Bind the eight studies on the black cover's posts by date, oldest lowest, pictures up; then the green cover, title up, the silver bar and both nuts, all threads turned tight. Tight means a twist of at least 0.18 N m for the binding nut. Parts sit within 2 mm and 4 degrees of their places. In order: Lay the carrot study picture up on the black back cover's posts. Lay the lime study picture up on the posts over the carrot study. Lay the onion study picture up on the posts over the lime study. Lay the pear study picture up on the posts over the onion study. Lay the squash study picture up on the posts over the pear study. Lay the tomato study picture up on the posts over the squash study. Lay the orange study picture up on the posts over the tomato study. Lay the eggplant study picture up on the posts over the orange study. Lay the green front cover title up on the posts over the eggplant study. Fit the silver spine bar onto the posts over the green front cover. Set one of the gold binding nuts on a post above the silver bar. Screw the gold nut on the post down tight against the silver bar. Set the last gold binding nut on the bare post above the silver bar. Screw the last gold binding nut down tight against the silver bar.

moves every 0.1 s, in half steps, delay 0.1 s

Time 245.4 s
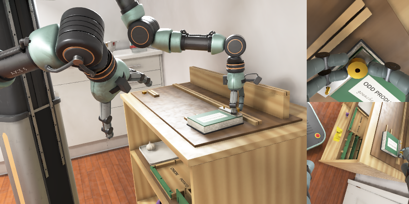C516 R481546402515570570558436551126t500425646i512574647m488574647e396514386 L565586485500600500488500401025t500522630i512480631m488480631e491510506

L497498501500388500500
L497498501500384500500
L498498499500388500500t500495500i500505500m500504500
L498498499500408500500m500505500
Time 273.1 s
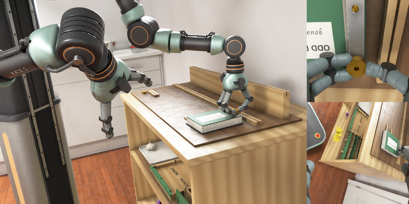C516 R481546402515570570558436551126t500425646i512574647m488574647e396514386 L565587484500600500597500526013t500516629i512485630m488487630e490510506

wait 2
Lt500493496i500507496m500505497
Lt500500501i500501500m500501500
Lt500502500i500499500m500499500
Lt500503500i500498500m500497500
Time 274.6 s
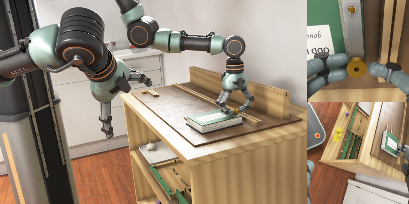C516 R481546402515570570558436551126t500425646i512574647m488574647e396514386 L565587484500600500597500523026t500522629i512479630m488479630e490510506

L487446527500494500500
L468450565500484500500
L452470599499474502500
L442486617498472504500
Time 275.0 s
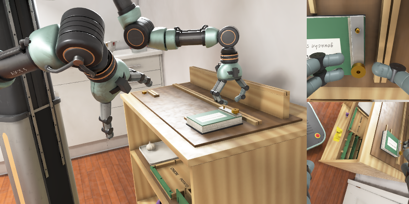C516 R481546402515570570558436551126t500425646i512574647m488574647e396514386 L559578496500600500594500534036t500528629i512474630m488474630e483511520

L440496618498472504500
L437502619498472504500
L439506613498472504500
L436508612498472504500
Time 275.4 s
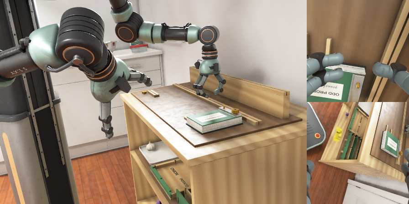C516 R481546402515570570558436551126t500425646i512574647m488574647e396514386 L546578521497600498585503552037t500528629i512474630m488474630e474502546

L432510610498470504500
L430512609498470504500
L427512610498470504500
L428510609499472502500
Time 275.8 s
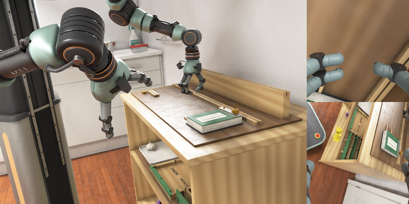C516 R481546403515570570558436551126t500425646i512574647m488574647e397514386 L530581548495600496570506571037t500528629i512474630m488474630e468483566

L428510609501472503500
L428510609501470503500
L430508609501470503500
L430508609503470503500
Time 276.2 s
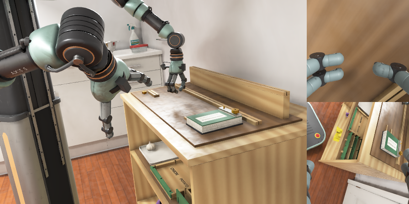C516 R481546403515570570558436551126t500425646i512574647m488574647e397514386 L517583568494600496555507583037t500528629i512474630m488474630e468465576

L429508611505470504500
L428506609503472503500
L428506609504472502500
L428506604504470500500
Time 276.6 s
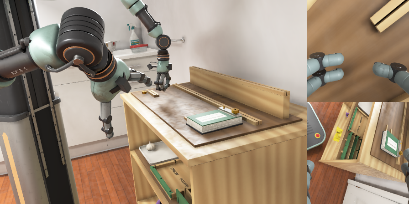C516 R481546403515570570558436551126t500425646i512574647m488574647e396514386 L500586594493600497533505594037t500528629i512474630m488474630e466460579

L423504604503470497500
L421504601505470493500
L422506593506472492500
L435506572505478493500
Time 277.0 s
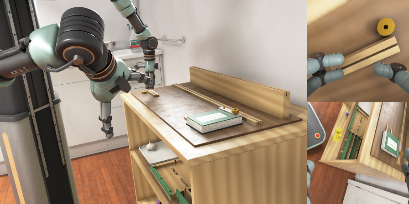C516 R480546403515570570558436551126t500425646i512574647m488574647e396514386 L485587613497600499515502599037t500528629i512474630m488474630e458464578

L453504550502484494500
L475502524502490496500
hold
hold
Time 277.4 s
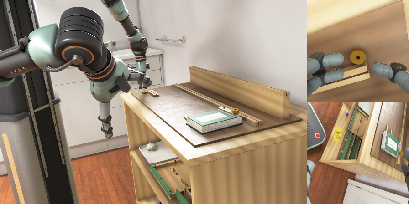C516 R480546403515570570558436551126t500425646i512574647m488574647e396514386 L479588620500600500507500600037t500528629i512474630m488474630e455468576

hold
hold
hold
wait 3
L500516500
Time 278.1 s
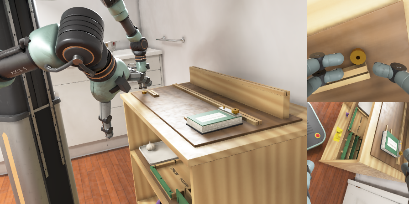C516 R480546403515570570558436551126t500425646i512574647m488574647e396514386 L479588620500600500507500600037t500528629i512474630m488474630e455468576

L501534503
L500538500
L499530497
L499514497
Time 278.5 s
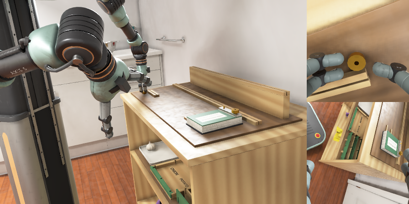C516 R480546403515570570558436551126t500425646i512574647m488574647e396514386 L479594621500600499507501600037t500528629i512474630m488474630e458479570

L499504497
hold
Lt500494500i500504500m500504500
Lt500486500i500512500m500512500
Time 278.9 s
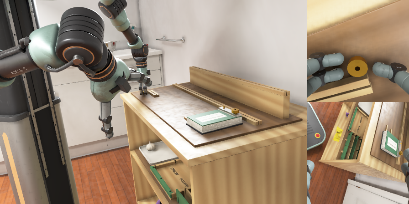C516 R480546403515570570558436551126t500425646i512574647m488574647e396514386 L479596620500600500507500600036t500527629i512474630m488474630e458480569

hold
Li500512500m500512500
Lt500506500i500499500m500505500
Lt500505499i500501499m500499500
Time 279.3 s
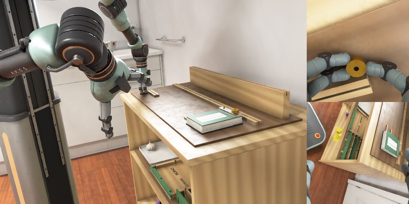C516 R480546403515570570558436551126t500425646i512574647m488574647e396514386 L479596620500600500507500600017t500517630i512483632m488485631e458480569

Lt500502498i500502498m500500499
Lt500498498i500504498m500501498
Lt500495498i500506498m500505498
hold
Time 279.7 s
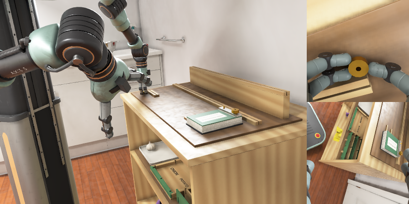C516 R480546403515570570558436551126t500425646i512574647m488574647e396514386 L479596620500600500507500600019t500521628i512484630m488485630e458480569

Li500505499
Lt500496499i500505499
Li500504499m500502500
hold
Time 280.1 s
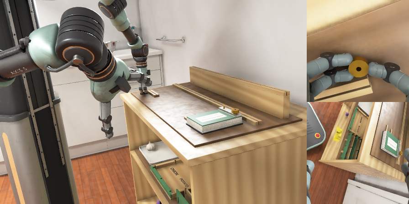C516 R480546403515570570558436551126t500425646i512574647m488574647e396514386 L479596620500600500507500600017t500520629i512485631m488487629e458480569

hold
L505474493499490502500
L511452485498476504500
L517452470497458507500
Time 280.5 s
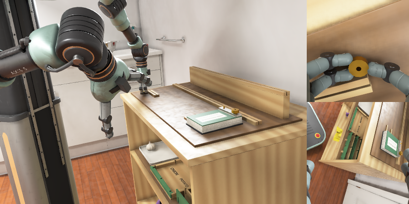C516 R481546403515570570558436551126t500425646i512574647m488574647e397514386 L481591620499600499499501600017t500520629i512485631m488487630e456473574

L522466457493442510500t500495498i500505497m500503498
L530476450493434512500m500504498
L533480447494432515500i500506497
L535484443496432514500t500495498
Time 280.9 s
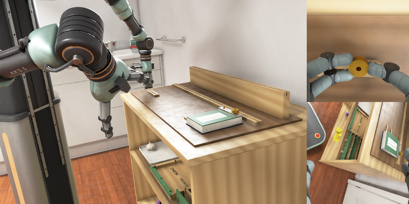C516 R480546403515570570558436551126t500425646i512574647m488574647e396514386 L485586611493600494461503592016t500520629i512485630m488488630e460464577

L538486440497432512500
L539488438499432513500i500505498
L544488436500430511500
L546490432502432512500
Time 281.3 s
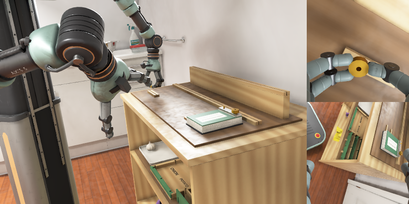C516 R480546403515570570558436551126t500425646i512574647m488574647e396514386 L494584598488599488422498562016t500520629i512486630m488488630e465461578

L548492433502434512500
L548494431502430512500
L547494431502430510500
L546494428504430510500
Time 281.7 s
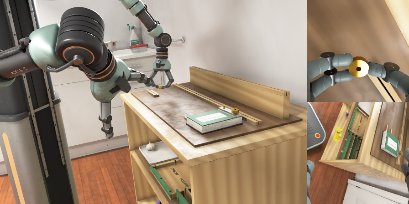C516 R481546403515570570558436551126t500425646i512574647m488574647e396514386 L504583584487598483402490518016t500520629i512486631m488488630e468462578

L546494428504432510500
L545494430504432510500
L545496430504432510500
L548496427504430510500m500503499
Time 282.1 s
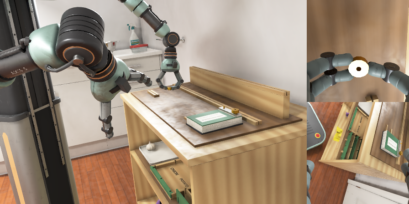C516 R481546402515570570558436551126t500425646i512574647m488574647e396514386 L514582569489597480406483469016t500520629i512486631m488488630e469466576

L548494427507432509500
L547494429507434509500
L548494427507432509500
L546494428507432509500
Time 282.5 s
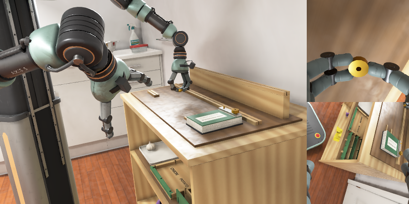C516 R481546403515570570558436551126t500425646i512574647m488574647e397514386 L525582554491598480434479428016t500520629i512485631m488488630e469475572

L544494425508432508500
L545494424510432508500m500504498
L546494422510430508500t500496498m500503498
L546492422510432507500t500495498
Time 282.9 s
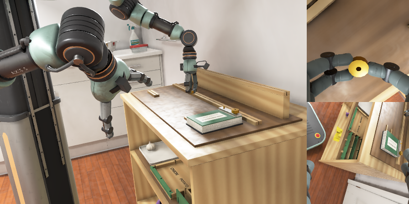C516 R481546403515570570558436551126t500425646i512574647m488574647e397514386 L537581537495598483483482403016t500520629i512485631m488488630e471487563

L544490421510432507500t500496498i500504498
L543490425511432505500m500502499
L544488425511432505500
L542488426510432502500m500503499
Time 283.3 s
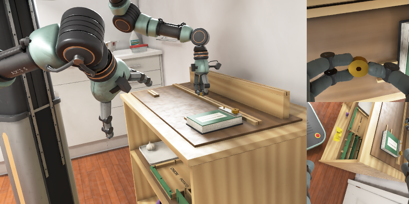C516 R481546402515570570558436551126t500425646i512574647m488574647e397514386 L545579523498599488527489404016t500520629i512485631m488488630e474500549

L541486424513432501500m500502499
L538486425513434501500i500504499
L534486430510438502500i500504498
L527490442508448501500
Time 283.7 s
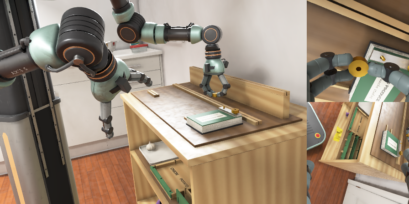C516 R481546402515570570558436551126t500425646i512574647m488574647e396514386 L555577507500600496569497428016t500520629i512485631m488487630e480508531

L517492459506464500500i500504498
L509494480504480500500
hold
hold
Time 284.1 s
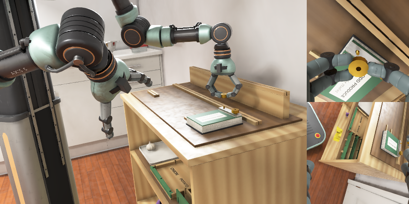C516 R481546402515570570558436551126t500425646i512574647m488574647e396514386 L559576500500600500584500446016t500520629i512485631m488487630e483510523

hold
hold
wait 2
L497498501
hold
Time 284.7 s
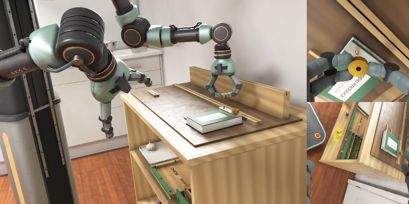C516 R481546402515570570558436551126t500425646i512574647m488574647e396514386 L559576500500600500584500446016t500520629i512485631m488487630e483510524

L497498501
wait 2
L497500501
L496506500
L496510498
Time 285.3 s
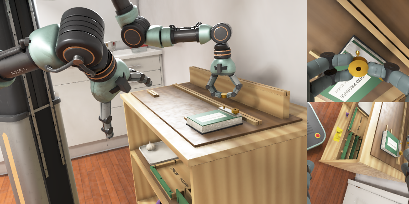C516 R481546402515570570558436551126t500425646i512574647m488574647e396514386 L558576500500600500584500446016t500520629i512485631m488487630e483510524

L496510498
L498508499
L497508501
L498508499
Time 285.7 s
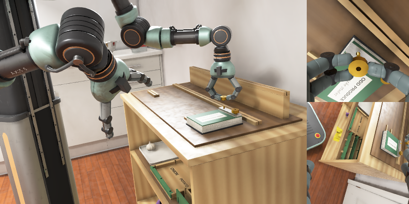C516 R481546402515570570558436551126t500425646i512574647m488574647e396514386 L558579500500600500584500445016t500520629i512485631m488487630e482510523

L498510499
L498510499
L498510499
L498508499
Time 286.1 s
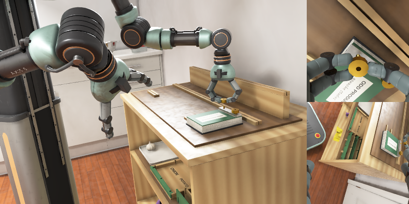C516 R481546402515570570558436551126t500425646i512574647m488574647e396514386 L558582500500600500584500446016t500520629i512485631m488487630e483510522

L497508501
L497508501
L498508499
L498508499
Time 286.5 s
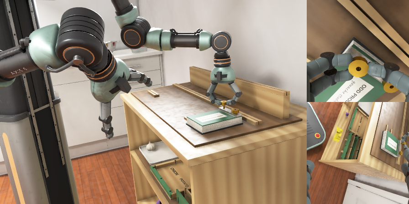C516 R481546402515570570558436551126t500425646i512574647m488574647e396514386 L558584500500600500584500446016t500520629i512485631m488487630e483511521

L498506499
L497504501
L499502502
L497502501
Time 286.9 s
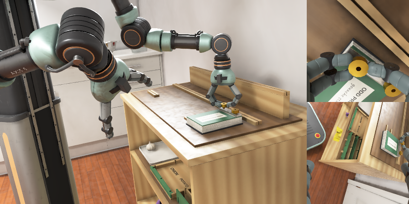C516 R481546402515570570558436551126t500425646i512574647m488574647e396514386 L558586500500600500584500446016t500520629i512485631m488487630e483511521

hold
hold
L498500499500516500500i500505498m500503498
L500500500500538500500t500493497i500507497m500505497
L499500502500570500500t500491496i500508496m500507497
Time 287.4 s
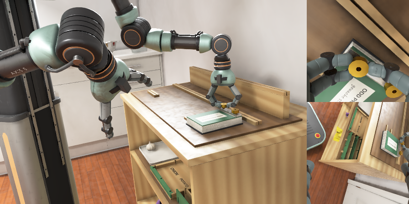C516 R481546402515570570558436551126t500425646i512574647m488574647e396514386 L558586500500600500579500439016t500520629i512486631m488488629e483511520

L499500502500596500500t500490496i500509496m500507497
L500498500500610500500t500492497i500507497m500506498
L500498500500614500500t500492496
L500500500498614499500t500491496i500509496m500507497
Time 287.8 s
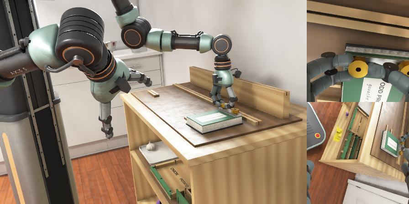C516 R480546402515570570558436551126t500425646i512574647m488574647e396514386 L558586500500600500522500402015t500519629i512486630m488488629e483511520

L500500500498614499500t500490495i500510495m500508496
L500498500500612500500t500489495m500509496
L500498500500616500500t500489494
L499500497500614500500
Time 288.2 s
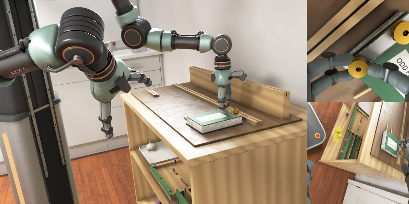C516 R480546402515570570558436551126t500425646i512574647m488574647e396514386 L558586500500600500443500418014t500519629i512487630m488488629e483510520

L499500497500614500500
L499498497500614500500
L499498497500614500500
L499500497500612500500
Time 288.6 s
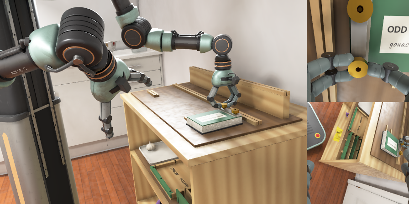C516 R481546402515570570558436551126t500425646i512574647m488574647e396514386 L559586500500600500400500498014t500519629i512487630m488488629e483511520

L497498497500612500500
L497498497500616500500
L497500497500614500500
L496498498500616500500
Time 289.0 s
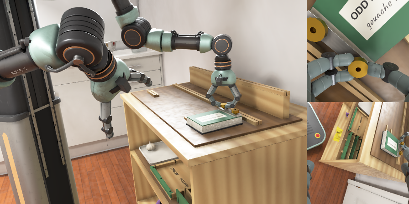C516 R481546402515570570558436551126t500425646i512574647m488574647e396514386 L559586500500600501424500565014t500519629i512487630m488488629e483511520

L496498498500612500500
L496500498500612500500
L496498498500612500500
L496498498500614500500
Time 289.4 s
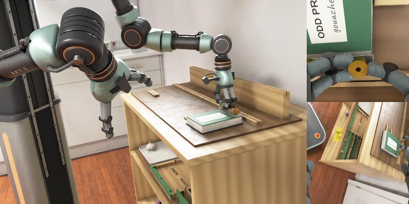C516 R481546402515570570558436551126t500425646i512574647m488574647e396514386 L559586500501600500507500600014t500519629i512487630m488488629e483511520

L496500498502612501500
L496498500502616501500
L496498500500616500500
L496500500500612500500
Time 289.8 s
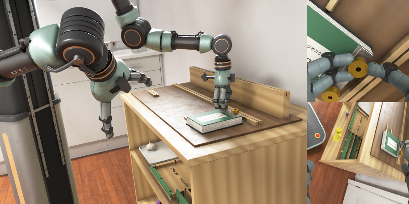C516 R481546402515570570558436551126t500425646i512574647m488574647e396514386 L558586500500600500578500562014t500519629i512487630m488488629e483511520

L496500500500608500500t500492496i500507497m500506497
L496498500500588500500t500497499i500503499m500502499
L497498501500562500500t500501500i500499500m500499500
L497500501500520500500t500502500i500498500m500498500
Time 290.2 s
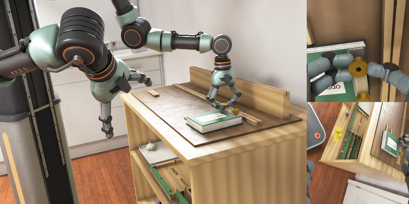C516 R481546402515570570558436551126t500425646i512574647m488574647e396514386 L558586500500600500600500503016t500520629i512486631m488488630e483511520

L497500501501478498500t500503500i500497500m500497500
L498498499501434498500t500504500i500496500m500496500
L498498499500404500500i500496500m500496500
L500498500500390500500
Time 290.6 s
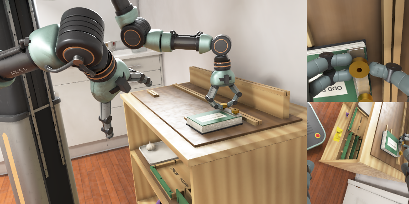C516 R481546402515570570558436551126t500425646i512574647m488574647e396514386 L558586500500600500595500532023t500524629i512483631m488485630e483511520

L500498500500384500500
L500498500500386500500t500498500i500498500m500497501
L498498499500388500500t500497500
L498498499500384500500
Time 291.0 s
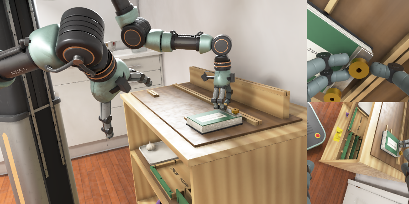C516 R481546402515570570558436551126t500425646i512574647m488574647e396514386 L558586500500600500541500591026t500524629i512480631m488482630e483511520

L500498500500384500500
L500498500500386500500m500499500
L500498500500388500500
L498498499500386500500
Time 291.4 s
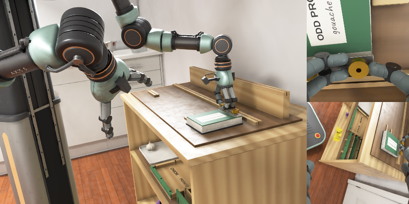C516 R481546402515570570558436551126t500425646i512574647m488574647e396514386 L558586500500600500450500587025t500522629i512479631m488480630e483511520

L497496501500386500500
L497498501500386500500
L499498502500386500500
L500498500500384500500
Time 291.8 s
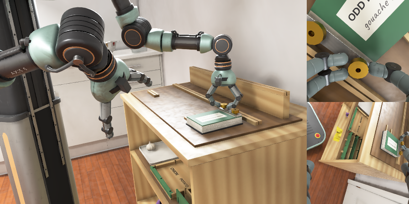C516 R481546402515570570558436551126t500425646i512574647m488574647e396514386 L558586500500600500405500531025t500522629i512479631m488480630e484511520

L497498501502386501500
L497498501502384501500
L497498501501386498500
L497498501501388498500
